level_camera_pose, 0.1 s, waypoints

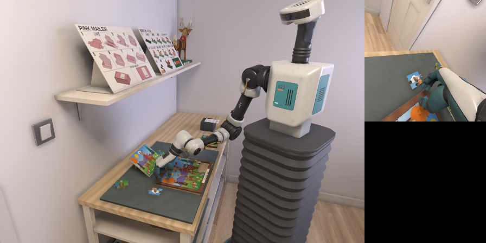R -82 670 962, 0 100 1, -97 0 -26, 21, tips 15 29 124, 23 65 126, 6 65 125, -10 40 66, -21 39 59. Base. Camera 742, 0 36 93, 100 -1 0
R480668491500600501403500474021t500500500i500500500m500500500r500500500l500500500 B500500500

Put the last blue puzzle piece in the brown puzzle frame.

R471668482500600500413500451021m500501500
